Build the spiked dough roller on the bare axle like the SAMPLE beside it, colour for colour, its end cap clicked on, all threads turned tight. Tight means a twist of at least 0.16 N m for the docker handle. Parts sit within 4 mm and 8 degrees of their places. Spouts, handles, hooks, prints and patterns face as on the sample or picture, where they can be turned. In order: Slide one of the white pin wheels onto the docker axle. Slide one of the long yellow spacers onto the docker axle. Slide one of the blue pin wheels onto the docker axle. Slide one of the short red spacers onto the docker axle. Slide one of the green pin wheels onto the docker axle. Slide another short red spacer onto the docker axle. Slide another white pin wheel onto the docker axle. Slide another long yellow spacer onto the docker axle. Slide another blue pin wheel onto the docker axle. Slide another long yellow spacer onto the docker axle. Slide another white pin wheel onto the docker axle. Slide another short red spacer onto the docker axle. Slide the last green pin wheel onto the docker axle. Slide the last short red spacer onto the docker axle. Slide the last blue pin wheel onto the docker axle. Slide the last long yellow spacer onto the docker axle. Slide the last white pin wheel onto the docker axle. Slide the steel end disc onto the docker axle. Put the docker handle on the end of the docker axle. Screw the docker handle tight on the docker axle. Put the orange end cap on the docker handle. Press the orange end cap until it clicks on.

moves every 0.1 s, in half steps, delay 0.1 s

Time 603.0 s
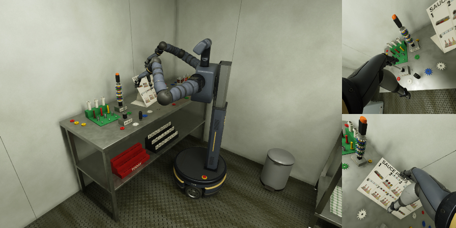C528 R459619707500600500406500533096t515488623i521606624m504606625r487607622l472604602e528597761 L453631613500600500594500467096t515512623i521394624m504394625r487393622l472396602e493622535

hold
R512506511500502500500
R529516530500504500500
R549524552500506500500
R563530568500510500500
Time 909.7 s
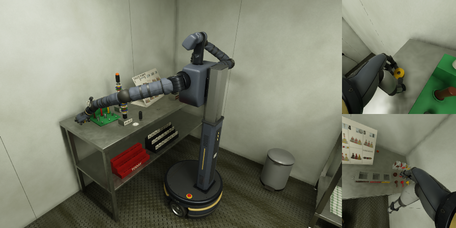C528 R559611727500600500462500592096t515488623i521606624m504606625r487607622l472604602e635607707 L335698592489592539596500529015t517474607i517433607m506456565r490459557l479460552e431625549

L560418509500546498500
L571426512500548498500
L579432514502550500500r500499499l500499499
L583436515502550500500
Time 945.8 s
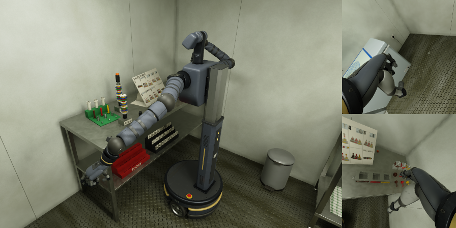C528 R559611727500600500462500592096t515488623i521606624m504606625r487607622l472604602e636606707 L420681419500600500592500538031t516485607i516421608m506456574r490460566l478461560e497603476

L484500523500502500500
L466504545502504500500
L451506564502508500500
L443506578504510501500
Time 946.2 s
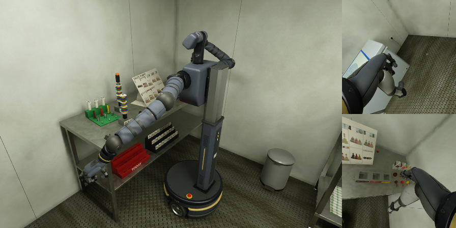C528 R559611727500600500462500592096t515488623i521606624m504606625r487607622l472604602e636606707 L415681425500600501593500536031t516485607i516421608m506456574r490460566l478461560e496602476

L440504584504510501500e467476508
L441504584504512501500e464476511
L445502587506514501500
L446496590506514501500
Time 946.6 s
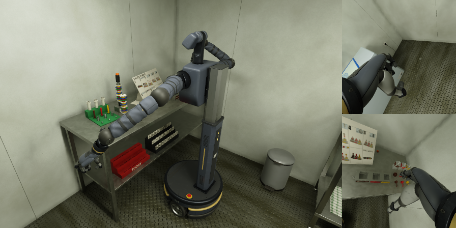C528 R559611727500600500462500592096t515488623i521606624m504606625r487607622l472604602e636606707 L402682444500600504596499528031t516485607i516421608m506456574r490460566l478461560e489597478

L448492590506514501500
L454488591506514501500
L460482593506516501500
L464478592506516501500
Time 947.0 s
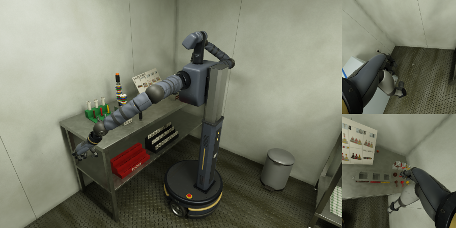C528 R559611727500600500462500592096t515488623i521606624m504606625r487607622l472604602e636607707 L391680465499600508599499517031t516485607i516421608m506456574r490460566l478461560e483594480

L470474594506516501500
L476470595508518502500
L482464595508518502500
L488458594506518500500
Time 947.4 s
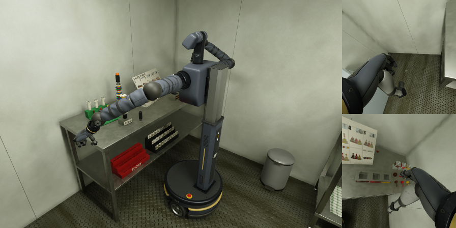C528 R559611727500600500462500592096t515488623i521606624m504606625r487607622l472604602e636607707 L384674486500599513600500504031t516485607i516421608m506456574r490460566l478461560e480591482

L495454592506518500500
L500452591508518500500
L505450588508520500500
L509448587509520498500
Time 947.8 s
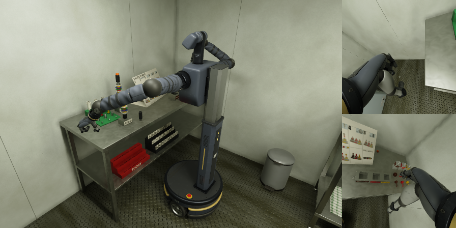C528 R559611727500600500462500592096t515488623i521606624m504606625r487607622l472604602e636607707 L384664507502598518599500490031t516485607i516421608m506456574r490460566l478461560e480587483

L513446586509518498500e501486502
L518444585507518498500
L522444584507518498500
L526442583509518498500
